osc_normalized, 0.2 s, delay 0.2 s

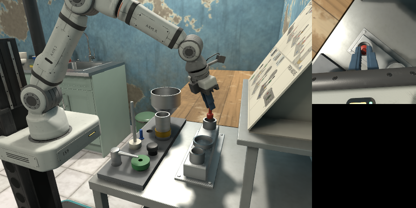R 674 187 140, 28 25 -93, 68 -74 0, 10. Camera 774 -539 417, -37 86 -35, 92 38 -4

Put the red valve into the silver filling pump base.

[0.000, 0.003, -0.027, 0.000, 0.000, 0.000, 1.00]
